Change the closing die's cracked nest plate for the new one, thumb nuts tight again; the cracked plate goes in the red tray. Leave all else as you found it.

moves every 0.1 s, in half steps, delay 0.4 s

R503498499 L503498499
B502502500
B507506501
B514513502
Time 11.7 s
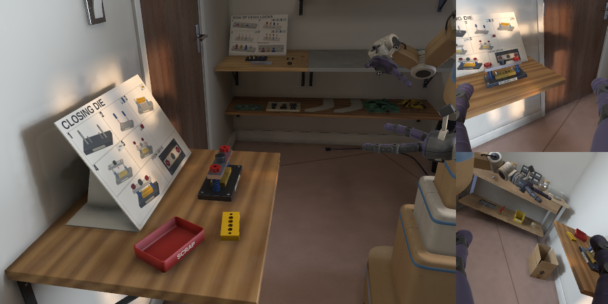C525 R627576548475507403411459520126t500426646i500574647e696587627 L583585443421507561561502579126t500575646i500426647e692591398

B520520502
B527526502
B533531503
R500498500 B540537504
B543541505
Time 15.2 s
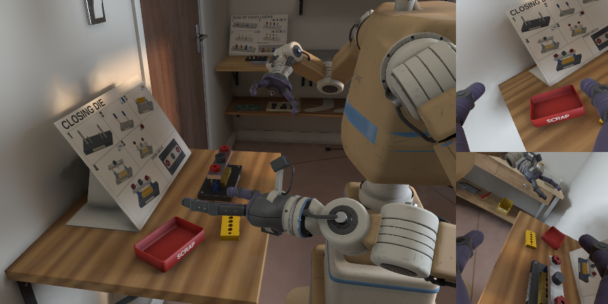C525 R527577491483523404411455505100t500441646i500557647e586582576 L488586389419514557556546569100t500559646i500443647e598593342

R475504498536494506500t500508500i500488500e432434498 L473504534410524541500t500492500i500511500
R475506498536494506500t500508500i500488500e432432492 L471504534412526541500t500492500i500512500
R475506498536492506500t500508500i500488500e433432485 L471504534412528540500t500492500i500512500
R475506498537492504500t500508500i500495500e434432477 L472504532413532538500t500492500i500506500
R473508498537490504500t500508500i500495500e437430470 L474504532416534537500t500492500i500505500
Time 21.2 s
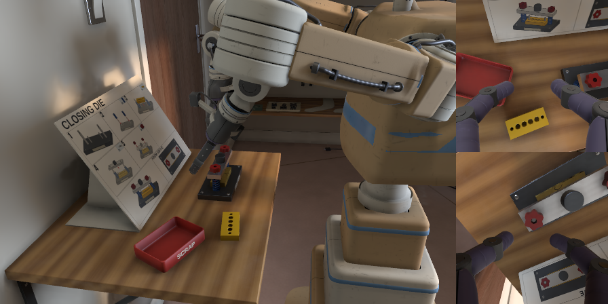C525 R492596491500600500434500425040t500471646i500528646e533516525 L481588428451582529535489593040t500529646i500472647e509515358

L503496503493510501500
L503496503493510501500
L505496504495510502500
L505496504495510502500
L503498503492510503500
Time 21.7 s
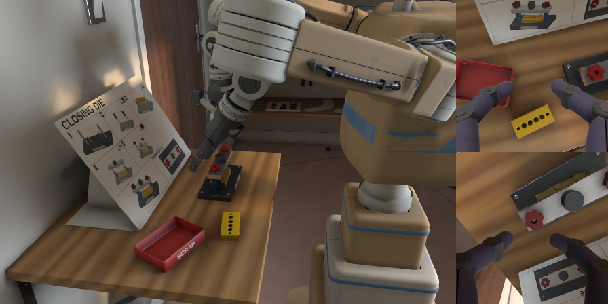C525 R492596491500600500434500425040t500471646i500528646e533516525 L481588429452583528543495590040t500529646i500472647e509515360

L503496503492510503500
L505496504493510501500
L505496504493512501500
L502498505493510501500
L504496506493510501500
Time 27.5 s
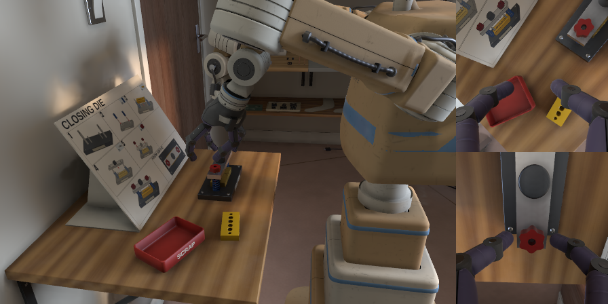C525 R493608489500600500402500520040t500471646i500527646e531521524 L484587433459588523584527547040t500529646i500472647e509508367

Rt500527488i500464482
R502496501t500531484i500457475
hold
R504496502499474502500
R503496503499428502500t500528486i500462478
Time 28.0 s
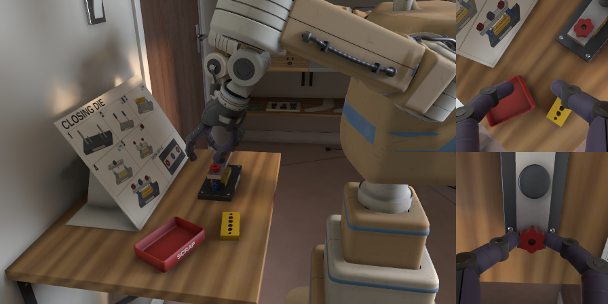C525 R493608489500600500402500520024t500479645i500520646e531521524 L484587433459588523584527547040t500529646i500472647e509508367

R503496503500392500500t500525489i500465482e506478492
R501496503500380500500t500526488i500464481
R502494501500378500500t500529486i500461477
R502494501500378500500t500530485i500459476e507476483
R502496501500378500500
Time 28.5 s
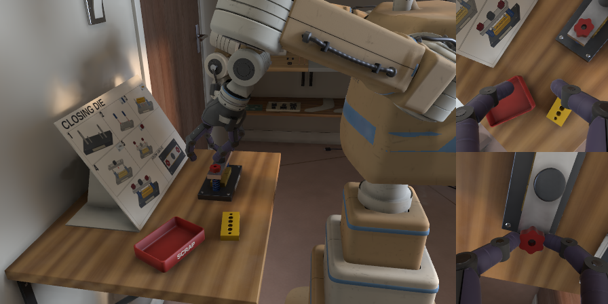C525 R493608489500600500403500476023t500480645i500519646e532519523 L484587433459588523584527547040t500529646i500472647e509508367

R502496501500378500500
R502496501500380500500e501498492
R502496501500380500500e499504497
R502496501500380500500e498506499
R502496501500378500500e499504497
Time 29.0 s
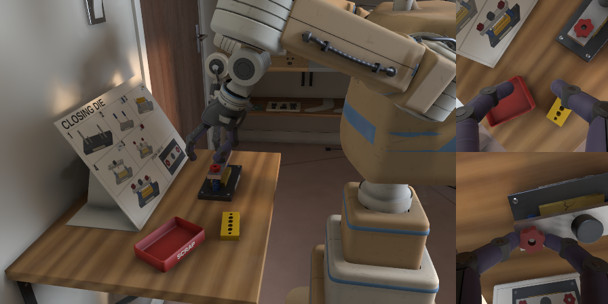C525 R493608489500600500477500403023t500480645i500519645e534513520 L484587433459588523584527547040t500529646i500472647e509508368

R502496501500378500500
R502496501500380500500e500502496
R502496501500382500500e498506499
R502496501500382500500e498506499
R502496501499378502500e499502497
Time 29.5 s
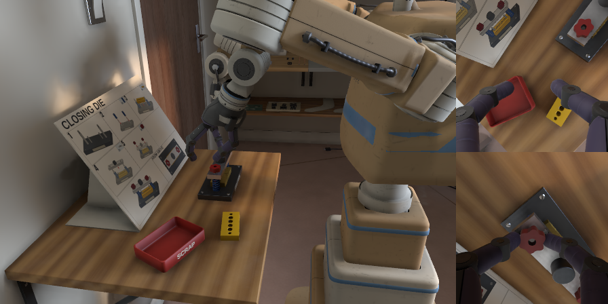C525 R493608490500600500576500435023t500480645i500519646e534512520 L484587433459588523584527547040t500529646i500472647e509508367

R504496502499380502500e500500500
R504496502500378500500e500500496
R502496501500380500500e500502496
R502496501500380500500e499504497
R504496502499380502500e498504499
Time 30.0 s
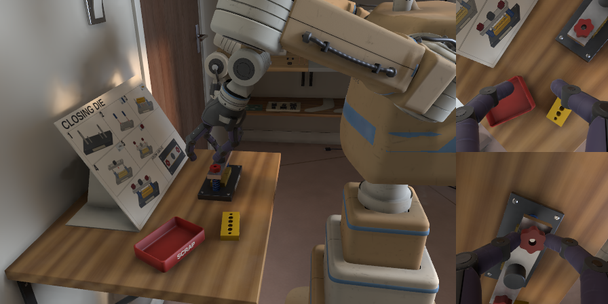C525 R493608490500600500593500536023t500480645i500520646e534513521 L484587433459588523584527547040t500529646i500472647e509508367

R504496502499378502500e498504499
R504496502500378500500e499502497
R502496501500380500500e500500494
R502496501500378500500
R504496502500404500500
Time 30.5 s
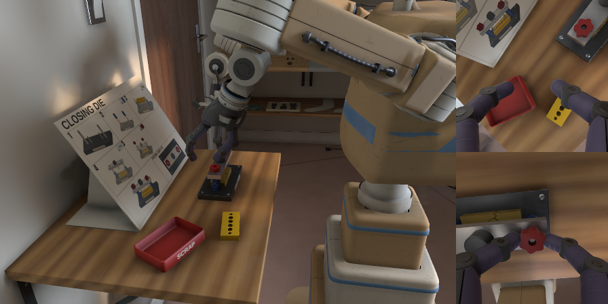C525 R493608489500600500511500599023t500480645i500519646e534513520 L484587433459588523584527547040t500529646i500472647e509508367

R501496503498452499500
R501496503
hold
hold
R502496501500504500500t500516494i500477490
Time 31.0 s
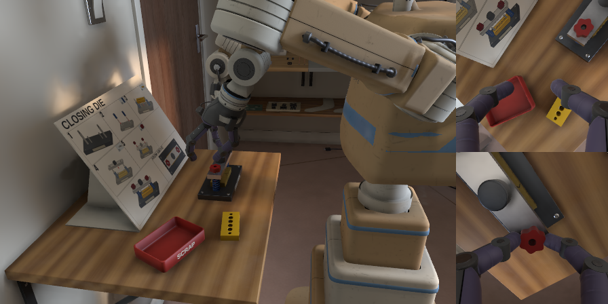C525 R493608489500600501433500574023t500480645i500520646e534511519 L484587433459588523584527547040t500529646i500472647e509508367

R502496501500510500500t500501500i500499500
R502496501500528500500t500498500i500502500
R504496502500550500500t500496500i500503500
R504498502500580500500
R504498502500606500500
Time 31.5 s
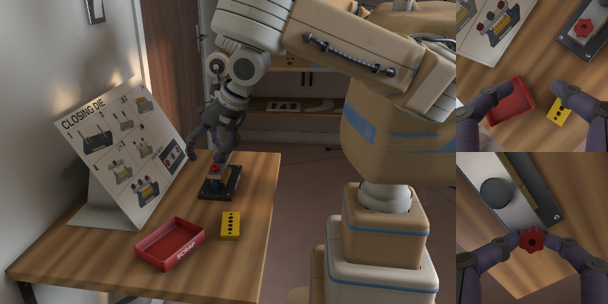C525 R493608489500600500433500575024t500479645i500520646e534511519 L484587433459588523584527547040t500529646i500472647e509508367

R504498502500618500500i500502500
R503498503502620501500
R504498502502622501500
R504498502500620500500t500499500i500501500
R504498502500618500500
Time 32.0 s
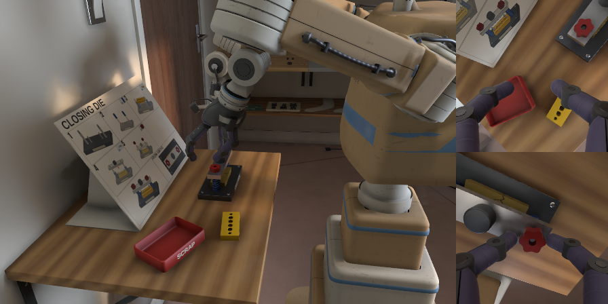C525 R493608489500600500503500600031t500475646i500523646e533515522 L484587433459588523584527547040t500529646i500472647e509508367

R504498502500618500500e496514498
R504498502500620500500t500499501i500501501e499504493
R504498502500622500500e500498494
R504498502500618500500e500498494
R504498502500620500500e499504493
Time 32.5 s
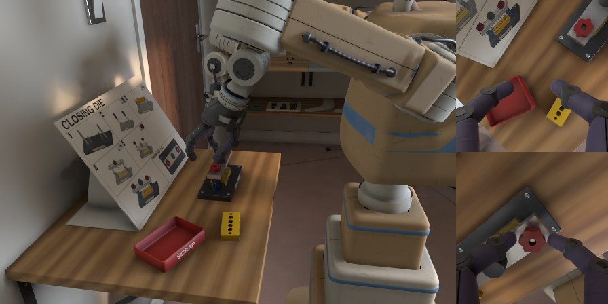C525 R493608490500600500590500544034t500475646i500525646e531520524 L484587433459588523584527547040t500529646i500472647e509508367

R503496499500620500500e499504497
R504498502500622500500e500502496
R504498502500622500500e500502496
R504498502500620500500e500502496
R502496501500620500500e499504497
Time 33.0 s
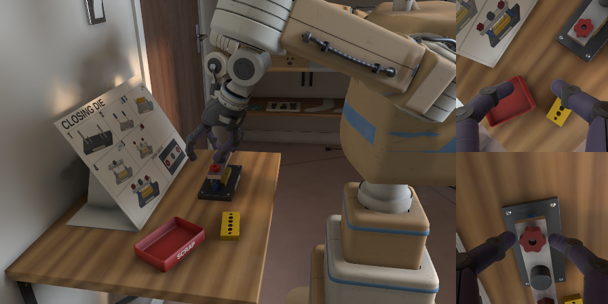C525 R493608490500600500587500450036t500474646i500526647e531520524 L484587433459588523584527547040t500529646i500472647e509508367

R504496502500622500500e500500496
R504498502500618500500e499504497
R504498502500620500500e499506497
R503498503500620500500e499504497
R503498503500620500500e500500500
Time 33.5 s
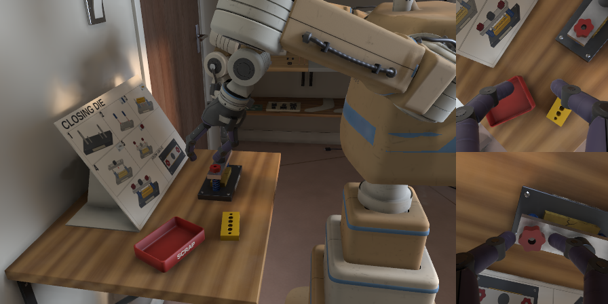C525 R493608489500600500484500401036t500474646i500526647e531520524 L484587433459588523584527547040t500529646i500472647e509508367

R504498502500622500500
R504498502500614500500e497512501
R502496501499570502500
R502496501499528502500
hold
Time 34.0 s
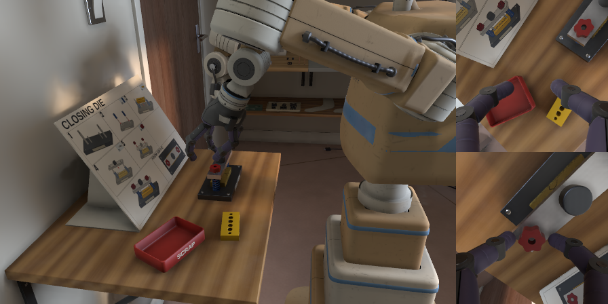C525 R493608490500600500405501469036t500474646i500526647e531521524 L484587433459588523584527547040t500529646i500472647e509508367

R504498502500500500500
Rt500506500i500494500
hold
Rt500504499i500494499
Rt500513495i500482493
R502498501500492500500t500502499i500498499
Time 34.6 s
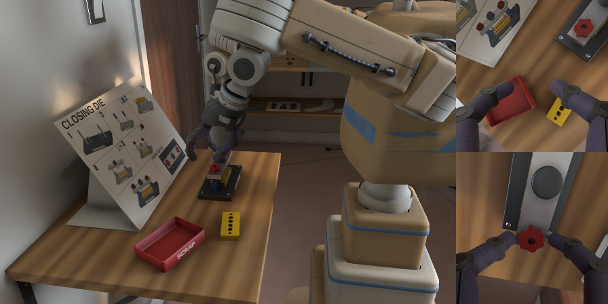C525 R493608490500600500400500500035t500474646i500526647e531522524 L484587433459588523584527547040t500529646i500472647e509508367

R502498501500454500500i500498500
R502496501500412500500t500506499i500492498
R504496502500390500500t500512496i500484495
R504496502500382500500t500516494i500478491
R502496501500382500500t500513495i500482493
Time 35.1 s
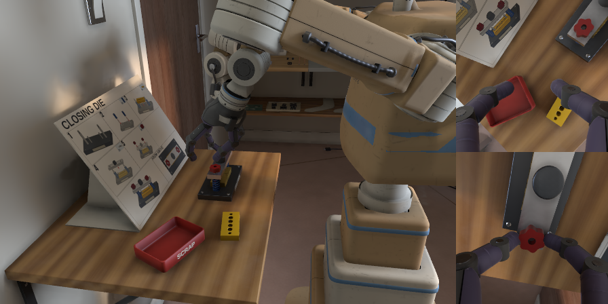C525 R493608490500600500400500498025t500479646i500520646e531522524 L484587433459588523584527547040t500529646i500472647e509508367

R502496501498384499500t500510497i500485495e508474486
R504496502498386499500t500508497i500488496
R504496502500384500500i500489496
R504496502500384500500t500507498i500490497e503494493
R504498502499384502500e499502497
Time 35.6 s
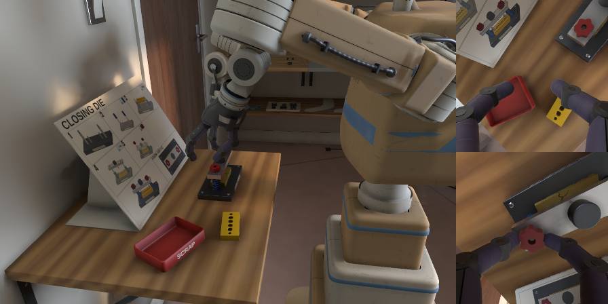C525 R493608490500600500451500413024t500479646i500520646e533515522 L484587433459588523584527547040t500529646i500472647e509508367

R504498502499382502500i500489496e498504499
R504496502500382500500e498506499
R504496502500382500500
R504498502500384500500e500500496
R504496502500384500500e499504497
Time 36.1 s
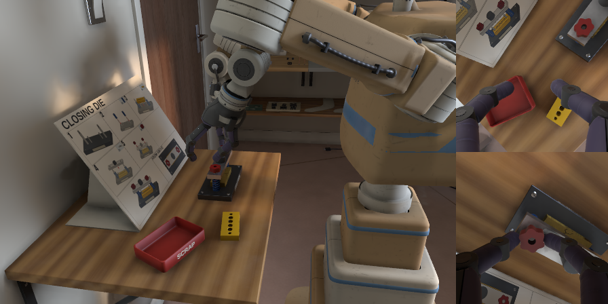C525 R493608489500600500550500414025t500479646i500520647e534512521 L484587433459588523584527547040t500529646i500472647e509508367

R504496502500384500500e498506499
R504496502500384500500e498506499
R504496502500386500500e498504499
R502498501500384500500
R502498501499384502500e500500496
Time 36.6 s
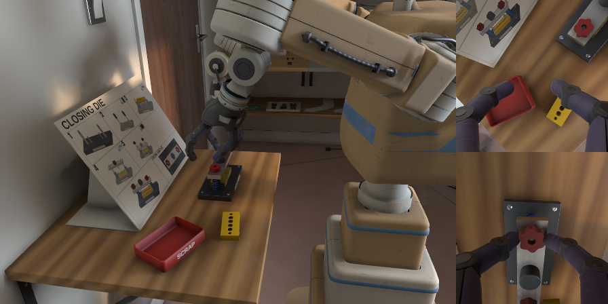C525 R493608489500600500600500491025t500479646i500520646e534512520 L484587433459588523584527547040t500529646i500472647e509508367

R504496502499382502500e498504504
R503496503500384500500e497508501
R501496503500384500500e499504497
R502498501500384500500e499504497
R502496501500382500500
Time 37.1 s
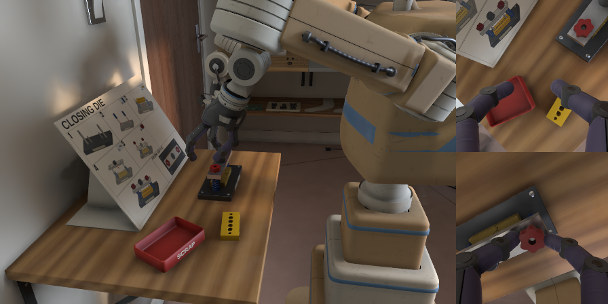C525 R493608489500600500548500588025t500479646i500520646e534512521 L484587433459588523584527547040t500529646i500472647e509508368

R502496501500392500500e501496492
R502498501500430500500
hold
hold
R504496502500500500500
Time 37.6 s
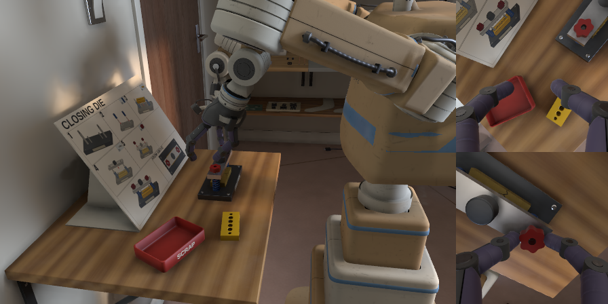C525 R493608490500600500448500585025t500479646i500520646e534511520 L484587433459588523584527547040t500529646i500472647e509508367

Rt500506498i500491498
R502498501500502500500t500502499i500497499
R502498501500510500500t500499500i500501500
R502498501500528500500t500497500i500503500
R504498502500550500500t500496500i500504500
R504498502500578500500
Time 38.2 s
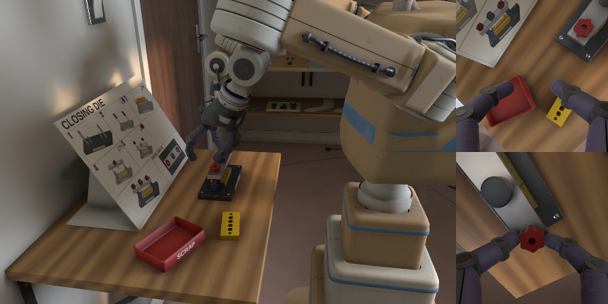C525 R493608490500600500432500573025t500479646i500521647e534511520 L484587433459588523584527547040t500529646i500472647e509508367

R504496502499602502500
R504498502499612502500t500499500
R503498503500614500500i500501500
R504498502500614500500
R502498501500614500500
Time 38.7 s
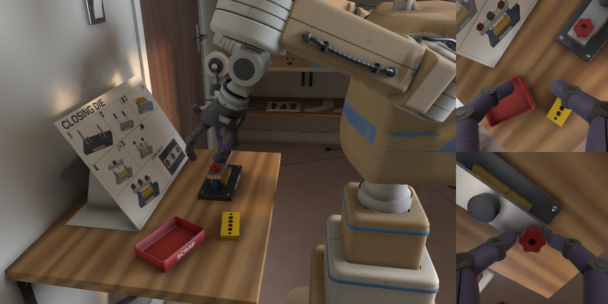C525 R493608489500600500480500598034t500474646i500525647e533514522 L484587433459588523584527547040t500529646i500472647e509508367

R504498502500616500500e496514494
R504498502501616498500e499506493
R504498502500614500500e499504493
R504498502500614500500e499504497
R504498502500618500500e500502496
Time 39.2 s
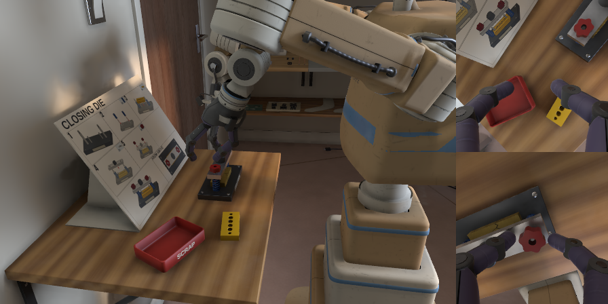C525 R493608490500600500575500566035t500474646i500525647e531520524 L484587433459588523584527547040t500529646i500472647e509508367

R504498502500616500500e500502496
R502496501500614500500e500502496
R502496501500616500500e500500496
R504498502500616500500
R504498502500614500500e499504497
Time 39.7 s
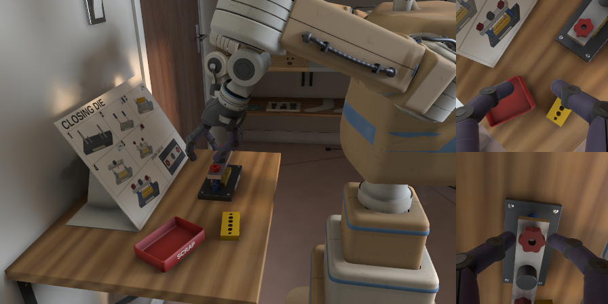C525 R493608490500600500595500469035t500474646i500525647e531520524 L484587433459588523584527547040t500529646i500472647e509508367

R504498502500614500500e500498494
R504496502500616500500e500498494
R504498502500614500500e500502496
R504498502500616500500e499504497
R502498501500618500500e499504497
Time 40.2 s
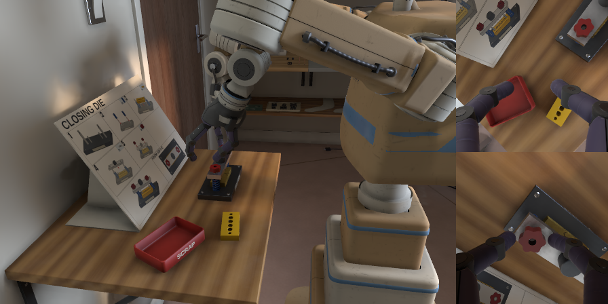C525 R493608489500600500521500402035t500474646i500525647e531520524 L484587433459588523584527547040t500529646i500472647e509508367

R504498502500614500500e499504497
R504498502500614500500e499504497
R504498502500606500500e499506497
R502498501499570502500
hold
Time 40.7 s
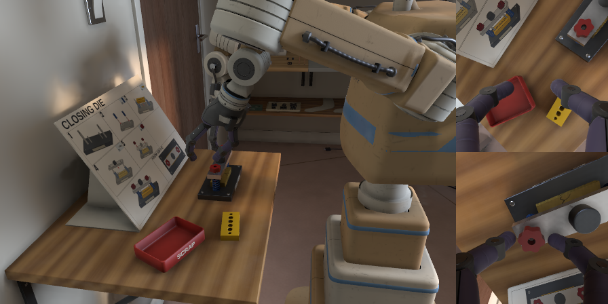C525 R493608489500600500433500426035t500474646i500525647e531520524 L484587433459588523584527547040t500529646i500472647e509508367

R504496502500504500500
hold
hold
Rt500505500i500495500
hold
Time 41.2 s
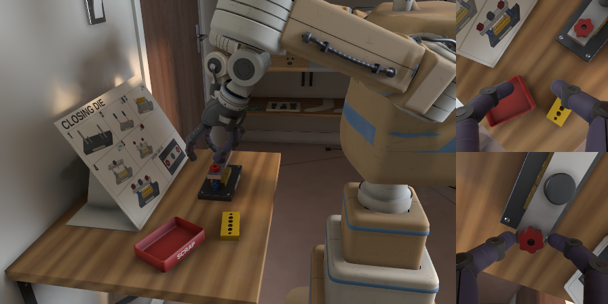C525 R493608489500600500402500478035t500474646i500525647e531521524 L484587433459588523584527547040t500529646i500472647e509508367

Rt500505500i500495500
Rt500508498i500488497
Rt500515494i500478491
Rt500517493i500475489
R504498502500492500500t500513495i500481492
R504496502500452500500t500512496i500482494
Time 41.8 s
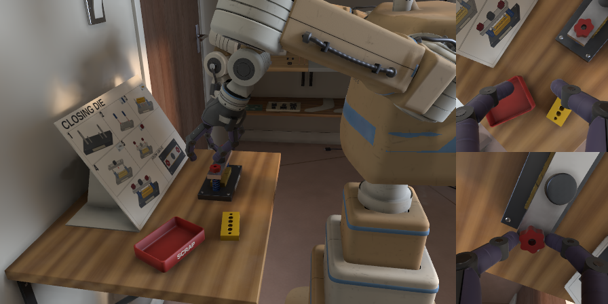C525 R493608489500600500402500478025t500479646i500521647e531521524 L484587433459588523584527547040t500529646i500472647e509508367

R502496501500408500500i500483494e506480492
R502496501498384499500t500511496i500484494
R503496503498380499500i500485495
R503496503499378502500t500510497i500486496e507474488
R504496502499380502500
R504496502500380500500t500509497
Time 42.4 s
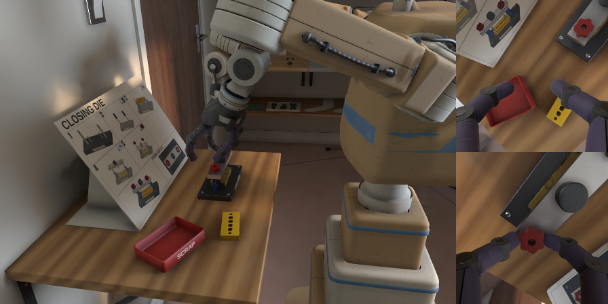C525 R493608489500600500421500439024t500479646i500520646e532517522 L484587433459588523584527547040t500529646i500472647e509508367

R501498503500380500500i500487495e500500494
R501498503500380500500t500507498i500489497e496510498
R502498501500378500500t500506498i500491497
R502496501500380500500e500502496
R502496501500378500500t500505498i500491497e499504497
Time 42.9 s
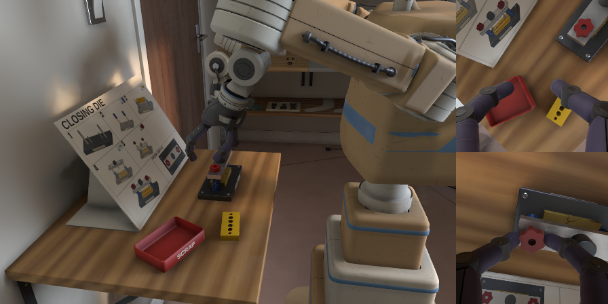C525 R493608490500600500508500400024t500479646i500520647e534512520 L484587433459588523584527547040t500529646i500472647e509508367

R502498501500378500500e498506499
R502498501499380502500t500506498i500490497e498504499
R504498502499380502500t500508498i500488496e497506501
R504496502500378500500t500509497i500485495
R502496501500380500500e500500494
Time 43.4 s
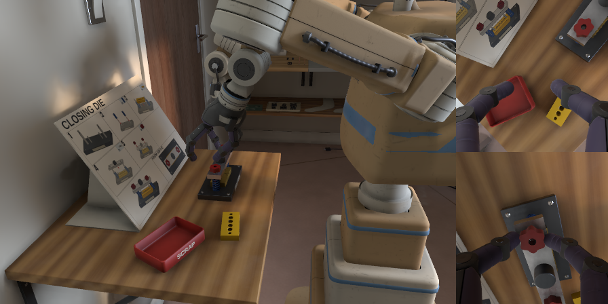C525 R493608490501600500596499472025t500479646i500521647e534512520 L484587433459588523584527547040t500529646i500472647e509508367

R502498501500380500500i500486495e498506499
R504498502500378500500i500487496e497508501
R504496502500378500500e498506499
R504496502500382500500
R502498501498378499500e501500498
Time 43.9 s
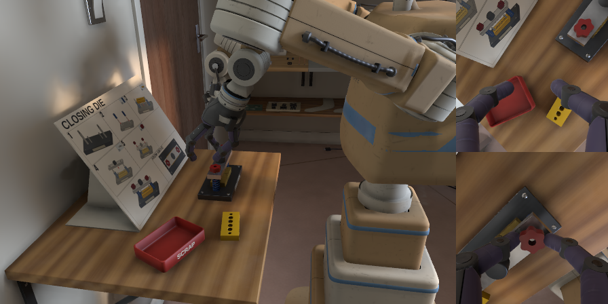C525 R493608490500600500570500572024t500480646i500520647e534512520 L484587433459588523584527547040t500529646i500472647e509508367

R504496502500378500500e499502497
R504498502500388500500t500508498
R502498501500426500500
R502496501498470499500
Ri500488496
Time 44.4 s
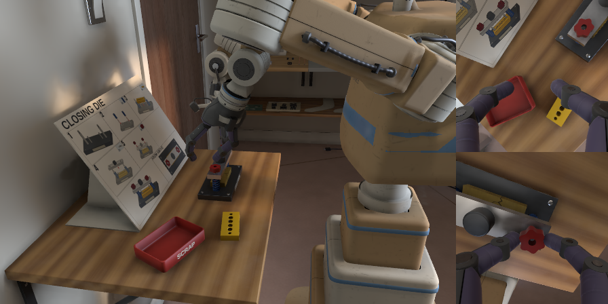C525 R493608489500600500469500595024t500480646i500520647e534512520 L484587433459588523584527547040t500529646i500472647e509508367

Rt500507498i500490497
R504498502t500505499i500493498
R504498502499504502500t500502499i500497499
R502498501499510502500t500499500i500501500
R502498501500528500500t500497500i500503500
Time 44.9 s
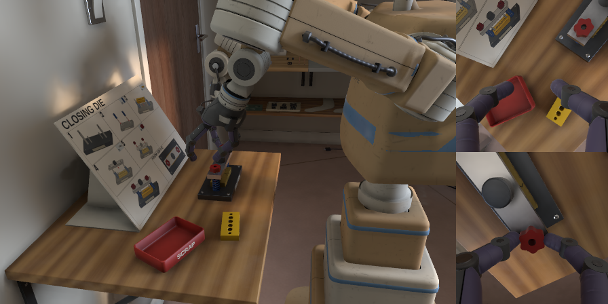C525 R493607489501600500431500572025t500479646i500520647e534511519 L484587433459588523584527547040t500529646i500472647e509508368

R504498502500550500500t500495500i500505500
R503498503500578500500
R504498502500600500500
R504498502500614500500i500501500
R504498502500616500500
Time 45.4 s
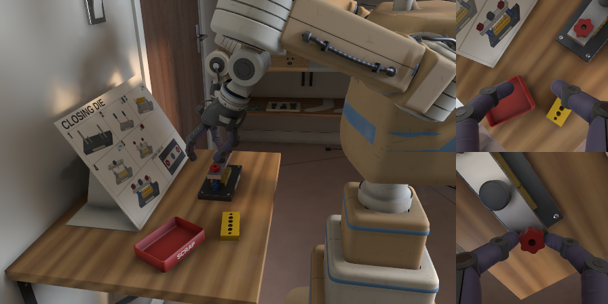C525 R493607489500600500442500582029t500477646i500523647e534512520 L484587433459588523584527547040t500529646i500472647e509508367

R504498502501616498500
R504498502501614498500
R504498502502614501500e496518500
R504498502502614501500e499506497
R504496502500614500500e500502496
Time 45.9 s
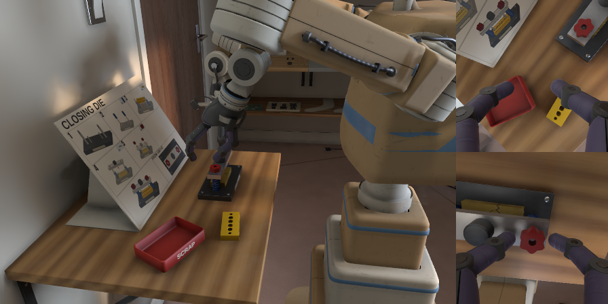C525 R493608489500600500522501598036t500473646i500526647e532516523 L484587433459588523584527547040t500529646i500472647e509508367

R502496501500614500500e500502496
R502498501500614500500e498508495
R504498502500614500500e499504497
R504498502500616500500e500500496
R504498502500616500500e500500496
